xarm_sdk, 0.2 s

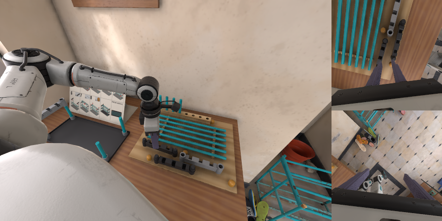R 300 -420 266, 0 0 -100, -57 -82 0, 128. L 369 307 113, 3 -2 -100, -73 -68 0, 34. Base. Head 40 40. Camera 135 55 572, 59 49 -64, 64 -77 0
right.set_servo_cartesian([300.5, -419.7, 266.1, -179.9, -0.1, -34.8])
right.set_gripper_position(850)
left.set_servo_cartesian([369.0, 306.8, 113.0, -179.8, -2.1, -46.8])
left.set_gripper_position(227)
base.move(0.0, 0.0, 0.0)
head.move(40.0, 39.9)

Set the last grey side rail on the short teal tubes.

right.set_servo_cartesian([300.3, -419.9, 266.1, -179.8, 0.0, -34.8])
left.set_servo_cartesian([392.0, 259.1, 106.4, -179.8, -1.8, -52.8])
head.move(39.9, 39.9)
